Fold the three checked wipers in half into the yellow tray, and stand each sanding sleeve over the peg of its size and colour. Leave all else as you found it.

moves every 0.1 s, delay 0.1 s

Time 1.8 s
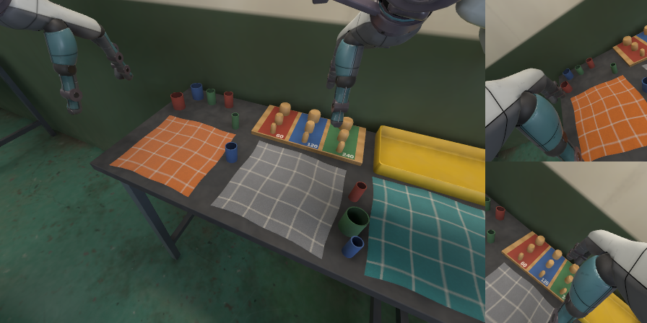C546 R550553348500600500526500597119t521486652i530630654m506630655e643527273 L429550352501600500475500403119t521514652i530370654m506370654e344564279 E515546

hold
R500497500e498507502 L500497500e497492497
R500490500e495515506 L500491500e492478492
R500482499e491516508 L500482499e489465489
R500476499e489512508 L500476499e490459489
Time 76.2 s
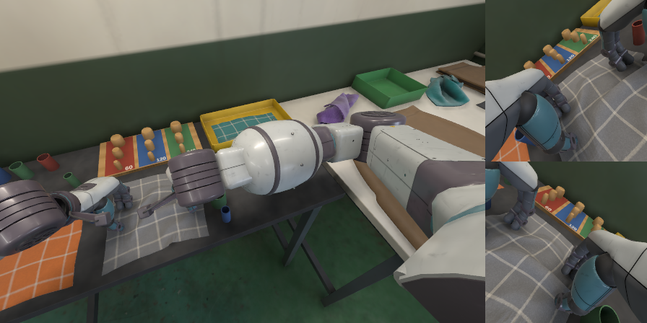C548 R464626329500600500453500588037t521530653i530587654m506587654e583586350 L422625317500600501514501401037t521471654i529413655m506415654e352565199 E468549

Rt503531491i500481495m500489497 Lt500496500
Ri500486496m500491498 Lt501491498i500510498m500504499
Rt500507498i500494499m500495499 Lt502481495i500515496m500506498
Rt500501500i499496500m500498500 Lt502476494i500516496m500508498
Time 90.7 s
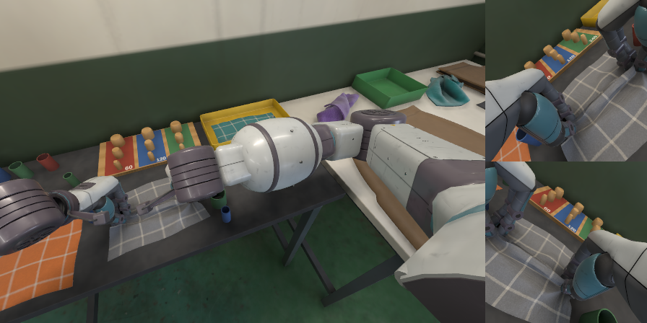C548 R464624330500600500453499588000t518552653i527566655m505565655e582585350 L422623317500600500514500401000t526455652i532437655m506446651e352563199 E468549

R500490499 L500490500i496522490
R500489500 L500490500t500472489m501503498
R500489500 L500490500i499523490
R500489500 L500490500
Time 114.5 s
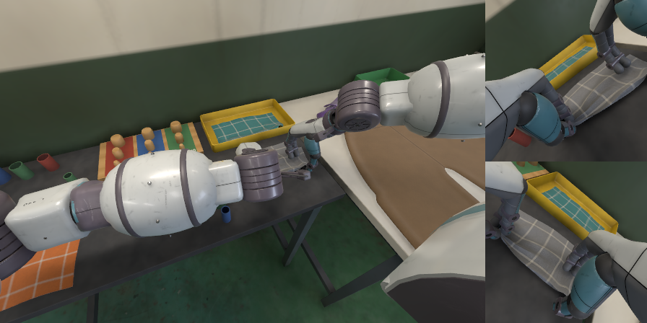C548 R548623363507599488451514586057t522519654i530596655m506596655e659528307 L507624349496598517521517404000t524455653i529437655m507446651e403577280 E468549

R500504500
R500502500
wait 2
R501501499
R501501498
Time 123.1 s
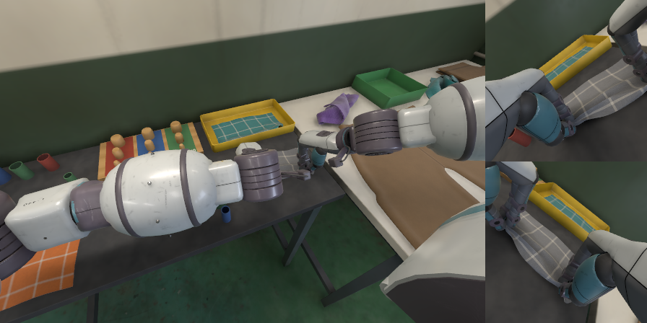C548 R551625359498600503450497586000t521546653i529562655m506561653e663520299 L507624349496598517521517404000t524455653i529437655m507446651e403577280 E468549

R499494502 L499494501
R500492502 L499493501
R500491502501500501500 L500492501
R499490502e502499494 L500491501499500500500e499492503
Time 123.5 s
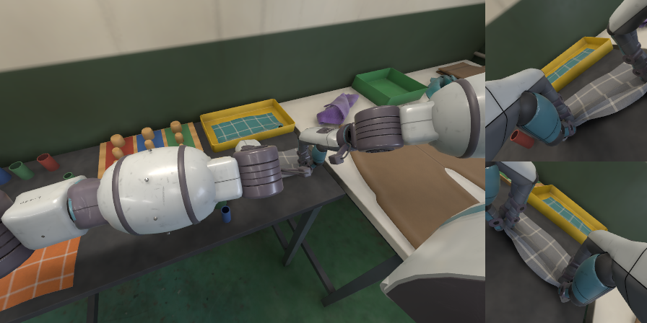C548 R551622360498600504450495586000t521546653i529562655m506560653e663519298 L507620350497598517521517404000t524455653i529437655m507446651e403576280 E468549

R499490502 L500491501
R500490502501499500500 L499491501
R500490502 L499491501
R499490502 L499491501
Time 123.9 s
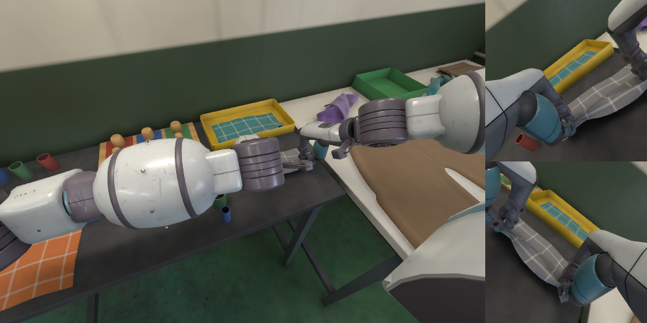C548 R551617361497600505449494586000t521546653i529562655m506560653e664518296 L507616350497599516521517404000t524455653i529437655m507446651e402573281 E468549

R499491502501500501500 L500492501499500500500
R500492502 L500493501
R500494502 L500495501
R500496501 L500496501
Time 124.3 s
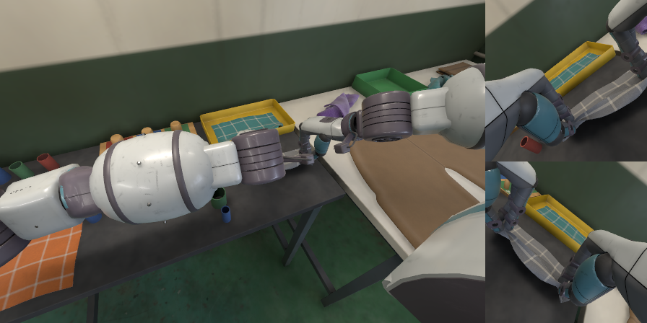C548 R551614361497600506449493586000t521546653i529562655m506560653e664516295 L507613350497599515521516403000t524455653i529437655m507446651e402572282 E468549

R500498501
hold
hold
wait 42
R499494502 L499495501
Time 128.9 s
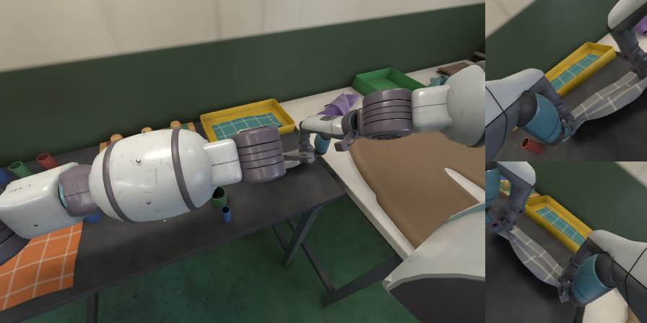C548 R551614362497600506449493586000t521546653i529562655m506560653e664516295 L507613351497599515521516403000t524455653i529437655m507446651e403572282 E468549

R498489504501499501500 L498490503e498491502
R498484506502499501500 L498485505e497488503
R497481507502499501500 L497482506501500500500e498489503
R496479509502500501500 L497480507e497490502
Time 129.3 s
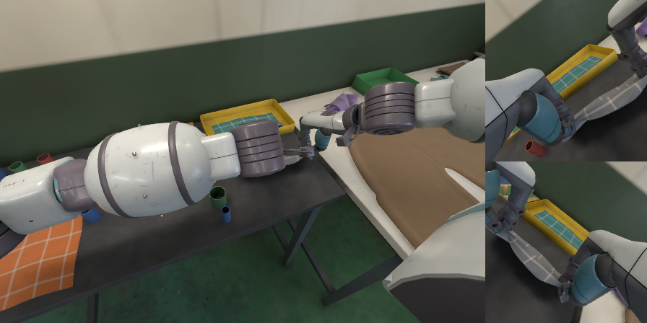C548 R550608364496600508448491585000t521546653i529562655m506560653e665515294 L506608352497599516521516403000t524455653i529437655m507446651e402568283 E468549

R495479511502500502500 L496479509e497489502
R495478513503499502500 L496478510501500500500e498486503
R495479514503499502500 L496479510
R494479514503500502500 L495479511502500501500
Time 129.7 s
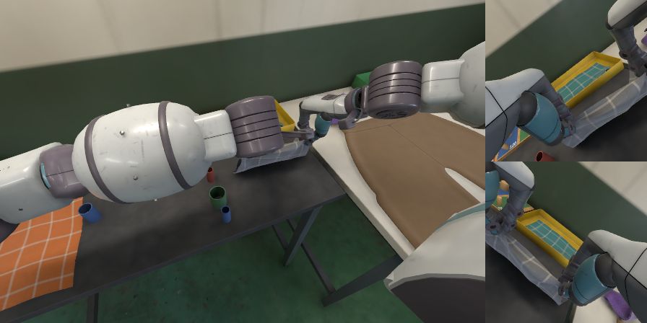C548 R548599369493599511448487584000t521546653i529562655m506560653e665514293 L505599356497599517520517404000t524455653i529437655m507446651e401562284 E468549

R493480515503500502500 L495481512502500501500
R494481516503500502500 L494481513502500500500
R494482517503500502500 L494482514503500500500
R493482517504500502500 L494483515e497487501
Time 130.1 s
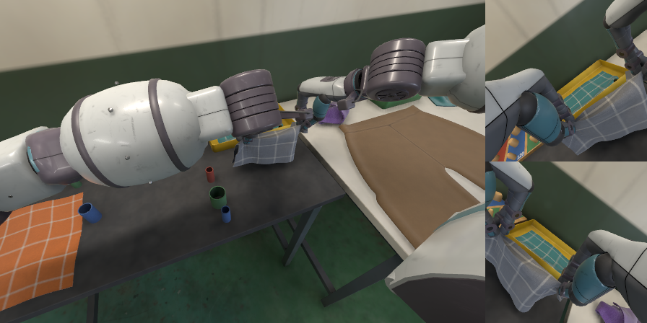C548 R545590375490598515448482584000t521546653i529562655m506560653e664516295 L502591361496598519520520404000t524455653i529437655m507446651e401558285 E468549

R493484518504500502500 L494484515503500501500
R492487520504500502500 L493486517503500501500
R492490521503500502500 L492489519503500500500
R491492523504500502500 L491492521504500500500
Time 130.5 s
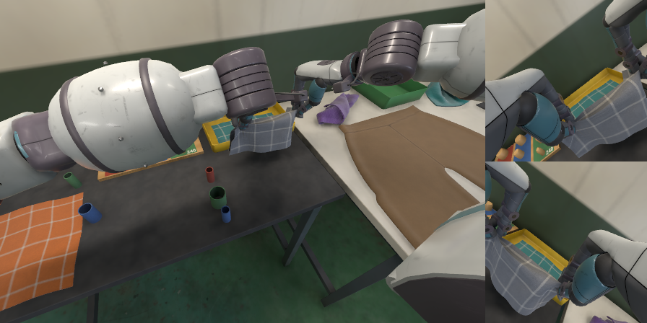C548 R541584384488597520449476582000t521546653i529562655m506560653e663520300 L499584368495597523520524405000t524455653i529437655m507446651e400554285 E468549

R491494523504500502500 L491494522505500501500e498494500
R491495523504500503500 L491495523505500501500e498494500
R492496523504500503500 L491496523504500501500e499497500
R491497523504500502500 L491498523504500500500e499500499
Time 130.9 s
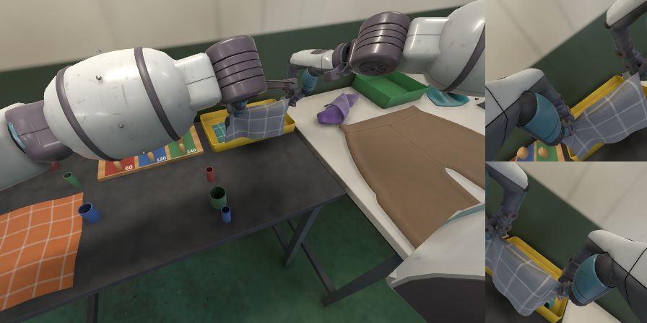C548 R537581394484596525449470581000t521546653i529562655m506560653e660525305 L495581378494596529520530407000t524455653i529437655m507446651e400552285 E468549

R491498523504500502500 L491499524505500500500e499500499
R490499524504500502500 L490500524505500501500
R491500524504501503500 L491500523505500501500
R491501524505501503500 L491500523505500501500
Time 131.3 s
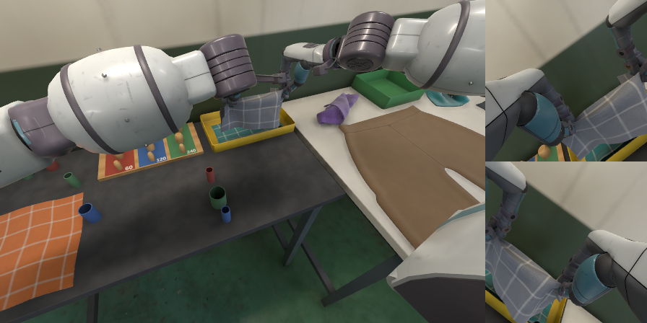C548 R533581404481594529450465579000t521546653i529562655m506560653e657531312 L491581388492594534519535408000t524455653i529437655m507446651e400553285 E468549

R491501523505500503500 L490502523505500501500e500502500
R491502523505500502500 L490503523505500501500e500501500
R491502523505500502500 L491502523505500500500e501503500
R492503521504500503500 L492503521505500500500e501504500
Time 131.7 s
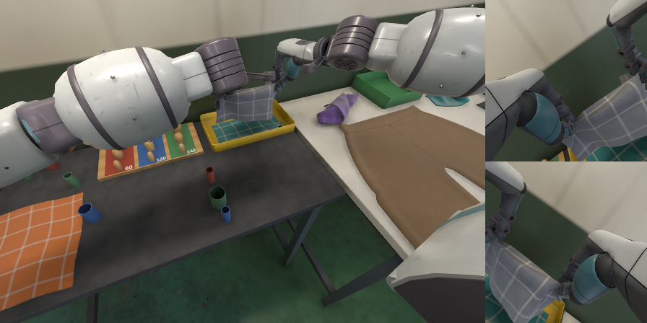C548 R529581414478591536452458577000t521546653i529562654m506560653e653537317 L487581399491591541519542411000t524455653i529437655m507446651e401553286 E468549

R493503518503500502500 L493504518505500501500
R494503514503500502500 L494503514
R496501510 L496501510502500500500
R498501505 L498501505502500500500
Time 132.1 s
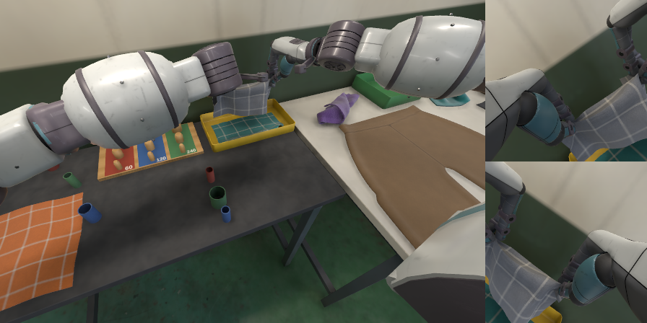C548 R526582421475589539453454575000t521546653i529562654m506560653e650541320 L484582406490589545519546413000t524455653i529437655m507446651e402554286 E468549

R500500502501500500500 L500500501
hold
hold
hold
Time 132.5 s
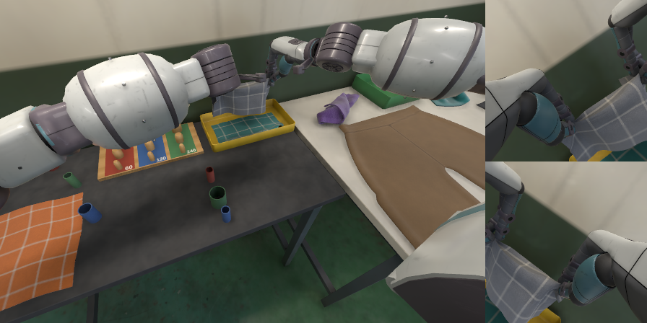C548 R526582423475588540453453575000t521546653i529562654m506560653e650541321 L483582407490588546518547414000t524455653i529437655m507446651e402555286 E468549

hold
hold
hold
hold
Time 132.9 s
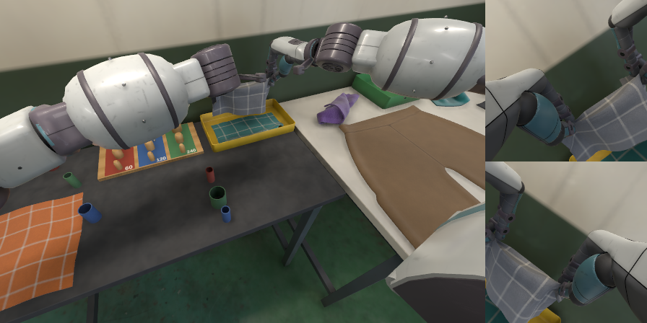C548 R526582422475588540453453575000t521546653i529562654m506560653e650541321 L483582407490588546518547414000t524455653i529437655m507446651e402555286 E468549

hold
hold
hold
hold
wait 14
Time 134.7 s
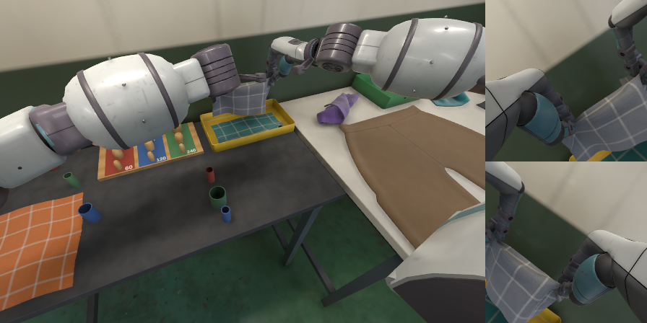C548 R526582422475588540453453575000t521546653i529562654m506560653e650541321 L483582407490588546518547414000t524455653i529437655m507446651e402555286 E468549

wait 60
R498500503 L499500503
R497501506 L497501506
R496502510 L496502510501500500500
R495503512 L495504512
R495505513 L496505512502500500500e502500501
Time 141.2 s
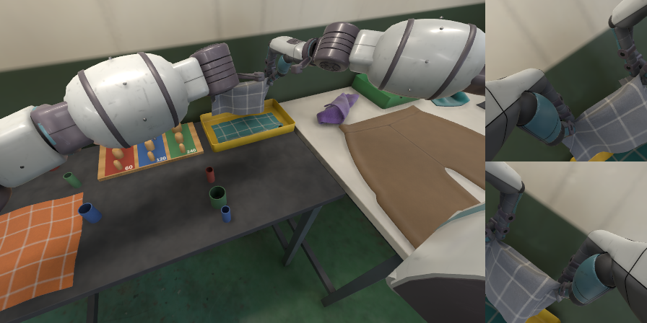C548 R525583426475588540453453575000t521546653i529562654m506560653e647544323 L482583410490588547518548414000t524455653i529437655m507446651e402556287 E468549

R495506513 L495507512
R495508513 L495508512503501501500
R495510512 L496511511
R496512510 L497513508502500500500
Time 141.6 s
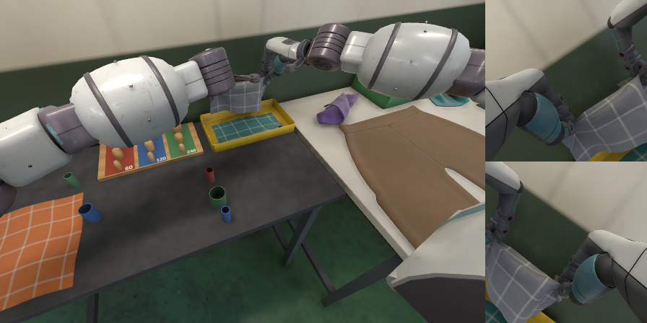C548 R522586431475588540453453575000t521546653i529562654m506560653e644548327 L480586415490586549517550415000t524455653i529437655m507446651e403557287 E468549

R497513507e496504504 L497514506502500500500
R498515505e497503503 L498515504502500500500
R499514504 L499515503
R500515499 L501515499500500500500e501505499
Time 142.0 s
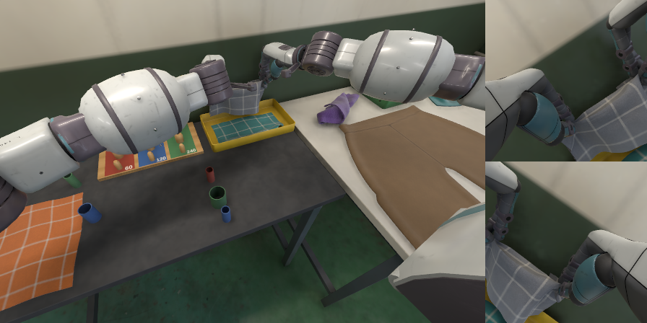C548 R521591434475588540453453575000t521546653i529562654m506560653e642550328 L479592418490585551517552417000t524455653i529437655m507446651e405562286 E468549

R502514495499500499500 L501514495498500500500
R503513491497500499500 L503511492496500499500
R504511490497500498500 L503512490495500499500
R504510489497500498500 L504510490496500499500
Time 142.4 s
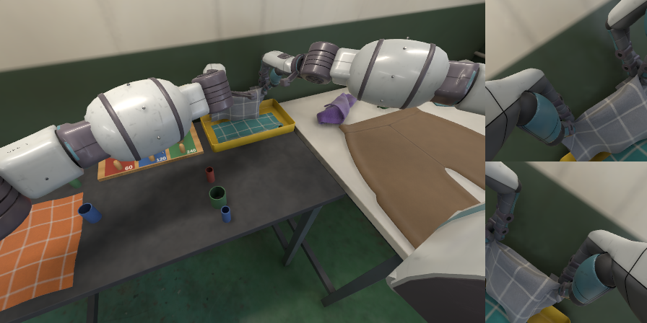C548 R522598432476590538453456576000t521546653i529562654m506560653e643550327 L480598415490587548518549415000t524455653i529437655m507446651e404563286 E468549

R505510489496500498500 L504509490496500499500
R505510489496500497500 L505509490495500499500
R504509489496500497500 L504510490495500499500
R503509489495500497500 L505510490495500499500e500499500
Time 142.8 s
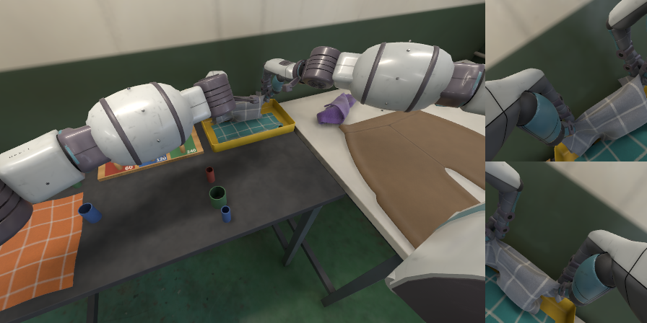C548 R524602427480592533451461578000t521546653i529562654m506560653e644549326 L482602411492590542518543412000t524455653i529437655m507446651e404565285 E468549

R504510489495500497500 L504510489494500499500
R504510489495500497500 L505509489494500499500
R505510489495500497500 L505510489494500499500
R504509489495500497500 L505509490494500499500
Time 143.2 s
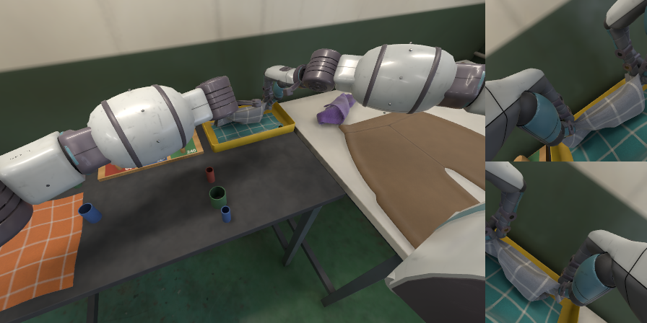C548 R526607422484595527450469581000t521546653i529562655m506560653e645548325 L484607406493593535519536409000t524455653i529437655m507446651e404565285 E468549

R504510489495500497500 L504510490495500499500
R504510489495500497500 L504510490495500499500
R504510490495500498500 L503510490495500499500
R503509491496500498500 L504509491495500500500
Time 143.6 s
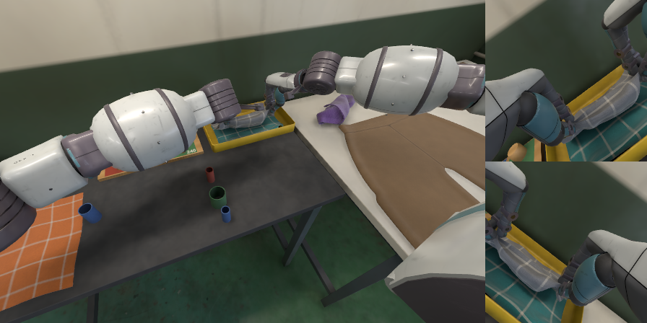C548 R528611417488597520448477582000t521546653i529562655m506560653e646548325 L486611401495596528520529406000t524455653i529437655m507446651e404567285 E468549

R503508492497500498500 L503508492495500500500e501499501
R502507494497500498500 L503506494e500498501
R502505496 L501504496498500499500
R501502498499500499500 L501503498
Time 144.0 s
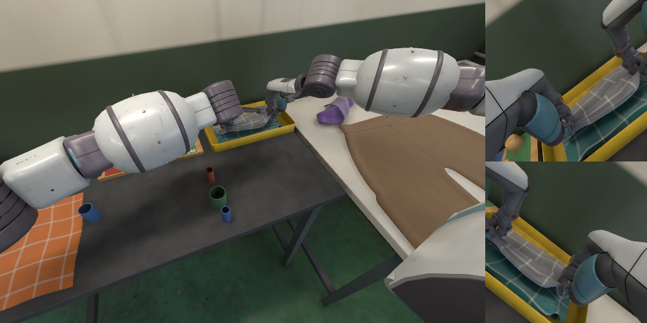C548 R529614413490598515448482583000t521546653i529562655m506560653e646548324 L487614398495597523520524405000t524455653i529437655m507446651e404567285 E468549

L500501500499500500500
hold
hold
hold
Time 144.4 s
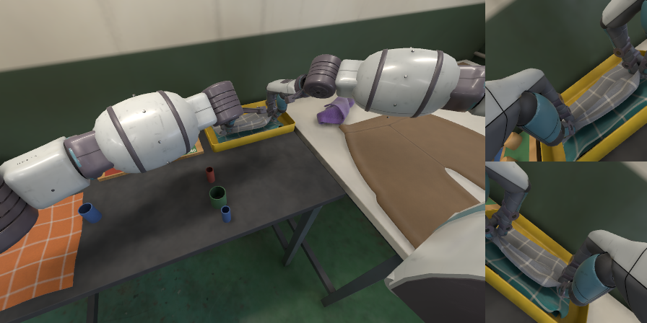C548 R529614413491598515448483583000t521546653i529562655m506560653e646547324 L487615398495597522520522405000t524455653i529437655m507446651e405567285 E468549

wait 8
R500502499499500500500 L500501499
R501504498 L501503498499500500500
R501505497498500499500 L501505497498500499500
R502506496497500498500 L502506496497500499500
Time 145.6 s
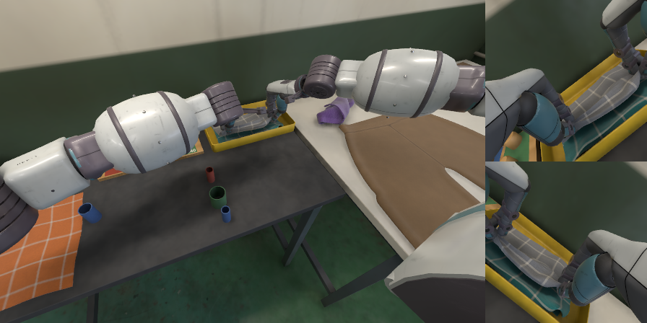C548 R530616412491599514448484584000t521546653i529562655m506560653e646548324 L487616397496598521520521404000t524455653i529437655m507446651e405567285 E468549

R501507495497500498500 L502507496496500499500
R502507495497500498500 L502507496
R502506496 L501506497498500500500
R501504498499500499500 L500504498498500500500
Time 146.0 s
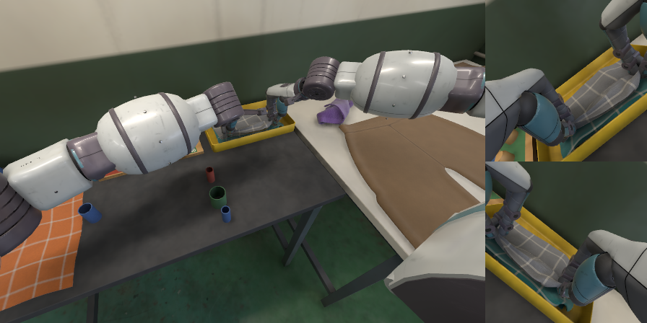C548 R530618410494599510447489584000t521547653i529562655m506560653e645548325 L488619395497599517520517404000t524455653i529437655m507446651e405569285 E468549

hold
hold
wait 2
R500499500t503527489i500481492m500496497 Lt500474490i499520491m500501499
R500498500t502513495i501495497m500505500 L500499500t499487495i500502498m499491501
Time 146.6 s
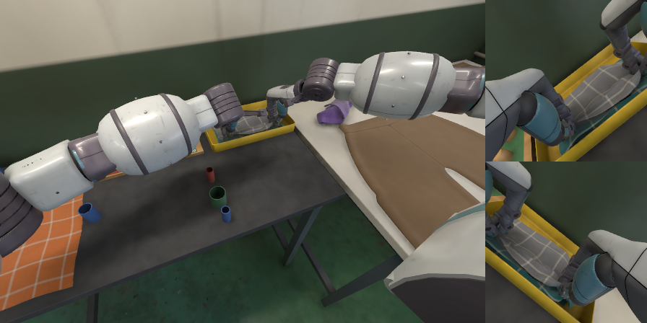C548 R531619410494599509447489584000t521547653i529562655m506560653e645548325 L488619395497599515520516403000t524455653i529437655m507446651e406569285 E468549

R500497500t501497499i501511500m500514501 L500498500t497502499i500490499m499480503
Rt501491500i501517500m500518502 L500497500t496508501i499485500m499483502
R500498500t501489501i500518499m500517502 L500497500t497512502i499486499m500483502
R500498500i500512499m500508501 L500497500i499491500m500491501
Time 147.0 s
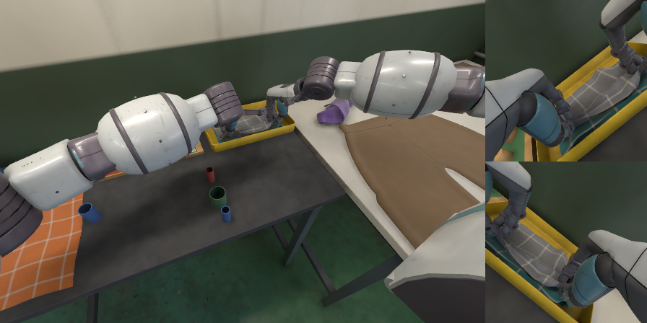C548 R531618410495599509447489584011t522542652i530573655m506574654e645548325 L488618395497599515520516403011t522458652i531426655m506428653e405568285 E468549

R500497500t500497500i500503500 L500498500t500503500i499498500m500495501
Rm500499500 L500498500
R500498500t500501500
hold
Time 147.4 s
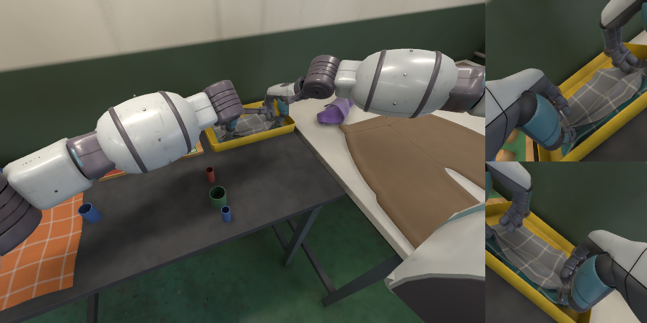C548 R531617410495599509447489584022t522537653i530579654m506579654e645548325 L488617395497599515520516403022t522463653i530421655m506421654e405568285 E468549

hold
hold
R500496500t500498500i500502500m500502500 L500496500499500500500t500502500i500498500m500498500
R500491500t500494500i500506500m500506500 L500491500t500506500i500495500m500494500e500491503
R500485500t500491500i500509500m500509500 L500484500498500500500t500509500i500491500m500491500
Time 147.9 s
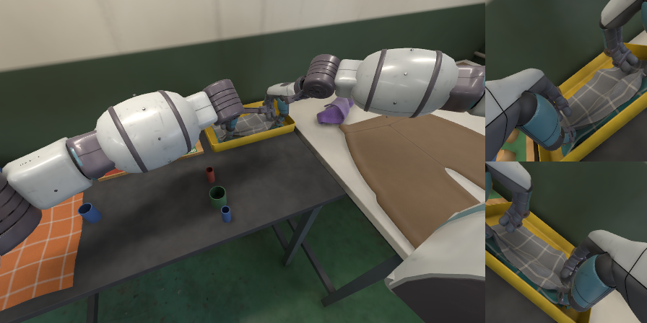C548 R531616410495599509447489584023t521537653i530580654m506580654e646547324 L488616395497599515520515403023t522464653i530420655m506420654e405566285 E468549

R500482499t500489500i500511500m500511500 L500481500497500499500t500511500i500489500m500489500
R501480498499500499500t500488500i500511500m500511500 L501480499497500499500t500511500i500489500m500489500
R501481497498500499500t500491500i500508500m500509500 L501480497497500500500t500509500i500491500m500491500
R501481496498500499500i500505500 L502480495497500500500m500495500
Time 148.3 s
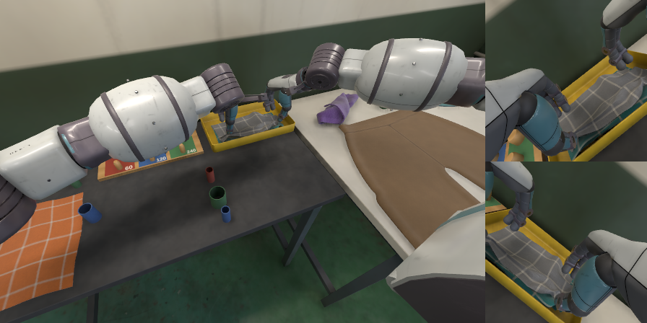C548 R531608409495600508447490584049t521524653i530593654m506593654e646545324 L489609394498599511520511403048t521476653i530408655m506407654e405562287 E468549

R502482495 L503481494497500499500e499487503
R502486495499500499500 L503487494
R502491496 L502491495498500500500
R501496498499500500500
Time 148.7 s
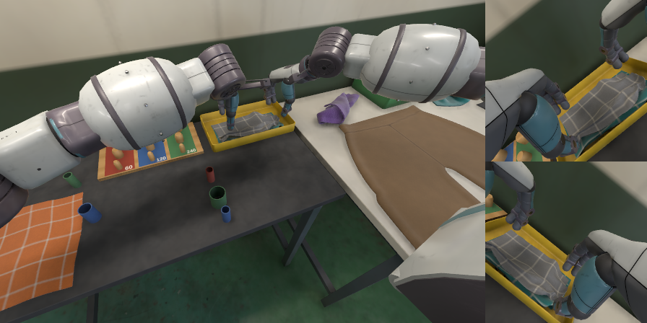C548 R532601407496600507447492585055t521520653i530596654m506596654e647543323 L490602392499600508520508402056t521480653i530404655m506404655e405558288 E468549

hold
hold
L500500500
R498499499 L499499499
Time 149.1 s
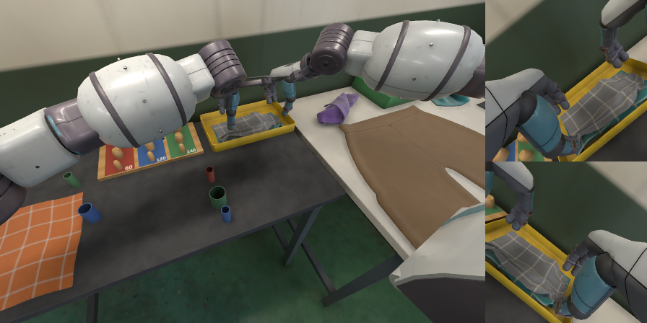C548 R532601407496600506447493585055t521520653i530596654m506596654e647543323 L490601391499600507521507402056t521480653i530404655m506404655e405557288 E468549

R492498494 L492498494
R485496487 L484496488
R476494481500500499500e491504509 L475494481e474497483
R470492476499500499500 L470493476e470495479
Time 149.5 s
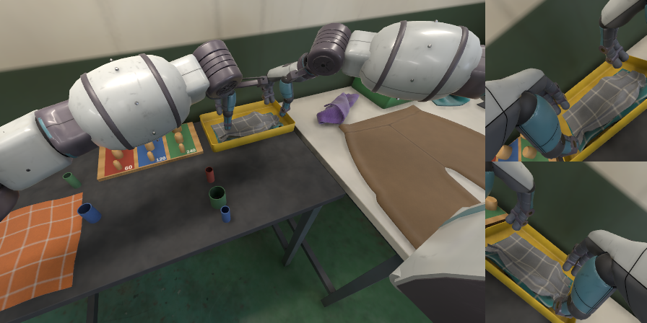C548 R528600403496600506447493585055t521520653i530596654m506596654e645545325 L485600388499600507520507402056t521480653i530404655m506404655e398557283 E468549

R466492473 L466492473499500500500e467496475
R464493471499500499500 L464493472498500499500e466497472
R463493471 L463493471e466497470
R462493471499500499500 L462493471498500500500e466495468
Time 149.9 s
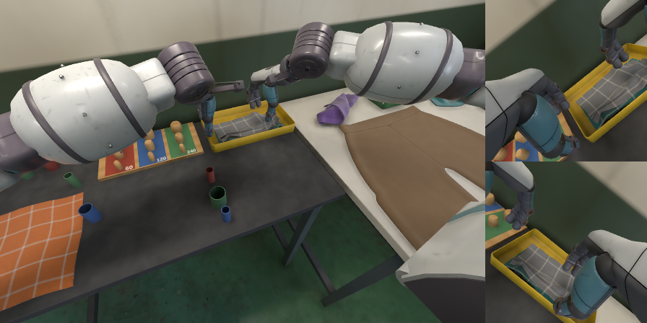C548 R513597391497600505447494585055t521520653i530596654m506596654e638550332 L471597376499600506521506402056t521480653i530404655m506404655e384556271 E468549

R462493471 L461494471
R462494472 L461494471
R462496471499500499500 L462497471498500500500e471497464
R461497471 L462497472e472496462
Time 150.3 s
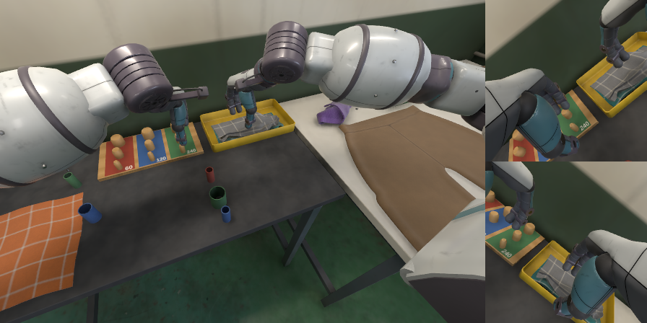C548 R497594379498600504448495585055t521520653i530596654m506596654e624557341 L455594363499600505520505402056t521480653i530404655m506404655e371555256 E468549

R461499471 L461498472e474495461
R462500472499499499500 L461500472e475497458
R462500472 L461500472498500500500e477497458
R461499473 L461500472e478496456
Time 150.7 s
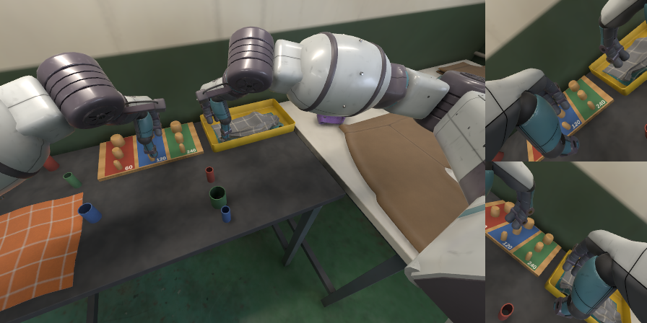C548 R481593366498600503447497585055t521520653i530596654m506596654e607564350 L438594351499600504520504402056t521480653i530404655m506404655e360554238 E468549

R461501472 L461500472e480496455
R461501472 L461500472e482496453
R461501472499500500500 L461501473e485496454
R461500473 L461500473e487495453
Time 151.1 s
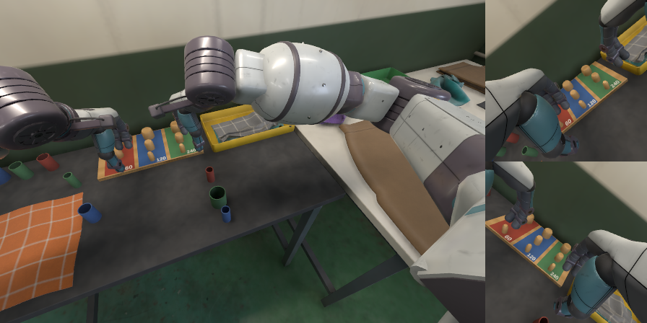C548 R464593354498600503447497585055t521520653i530596654m506596654e586570356 L421594339499600503520503402056t521480653i530404655m506404655e353552218 E468549

R461501473 L461501473499500499500e488495451
R461500473 L460501473e491495452
R461502472500500499500 L460502473e493494453
R461501473 L461501473
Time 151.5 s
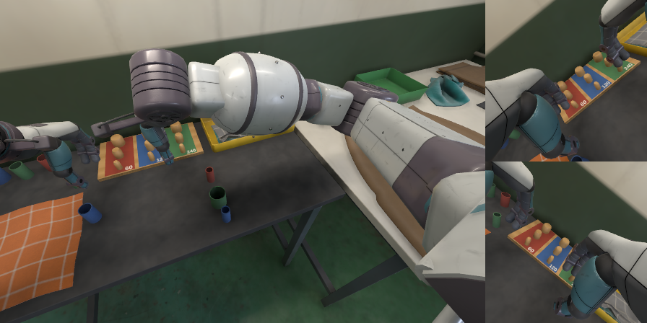C548 R447594343499600502447498585055t521520653i530596654m506596654e563574358 L404594327500600503520503402056t521480653i530404655m506404655e349550197 E468549

R461501473e448504499 L461501473
R461501473e449502497 L461501473499500500500
R461502473e450502494 L460501473
R460502473499500500500e451499493 L460502474
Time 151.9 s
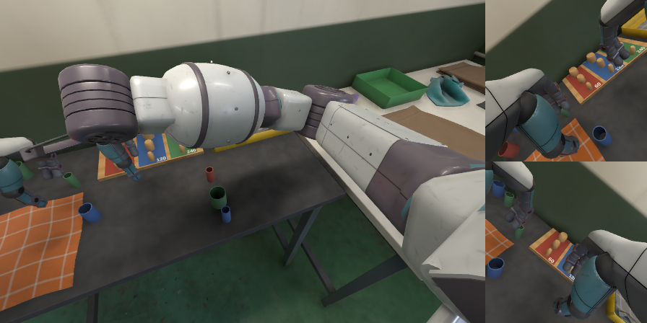C548 R431594331499600502447498585055t521520653i530596654m506596654e541575356 L388595315500600502520502402056t521480653i530404655m506404655e349547178 E468549

R460502473e454485496 L460502474
R461502473e455481496 L460503473499499500500
R461502474e456475496 L460502473
R461504474e457482492 L460504474
